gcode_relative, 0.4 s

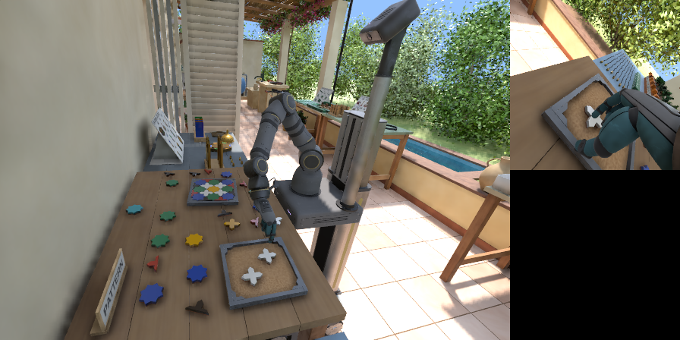R 338 301 56, 1 0 -100, -11 99 0, 27, tips 13 12 105, 13 67 106, 5 37 62. Base. Camera 548 849 561, -24 -87 -43, -97 24 7

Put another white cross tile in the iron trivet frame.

G91 G1 X-23.4 Y-37.6 Z0.4 A-0.1 B-0.3 C16.7 S27.0
